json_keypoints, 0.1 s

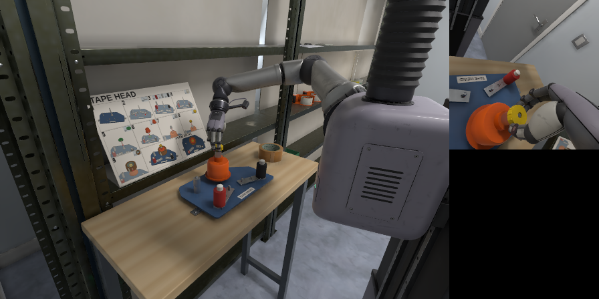R 435 -249 1044, 0 -1 -100, -14 99 -1, 25, tips 10 20 104, 20 57 105, 6 57 105, -8 34 52. Base. Camera 148 439 1370, 33 -85 -41, -93 -37 2
{"arm": {"points": [435.1, -247.3, 1164.2, 438.2, -270.7, 1044.5, 432.2, -226.5, 1044.0], "thumb": [9.7, 20.1, 104.1], "index": [19.9, 57.2, 105.5], "middle": [5.7, 57.4, 105.0], "ring": [-8.3, 34.2, 52.2]}, "base": [0.0, 0.0, 0.000]}

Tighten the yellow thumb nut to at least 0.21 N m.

{"arm": {"points": [433.9, -247.7, 1164.4, 427.0, -261.6, 1044.4, 441.3, -235.2, 1044.3], "thumb": [14.8, 35.0, 101.1], "index": [18.8, 48.2, 103.5], "middle": [5.4, 50.8, 102.7], "ring": [-8.3, 34.2, 50.5]}, "base": [-0.1, -0.1, 0.000]}
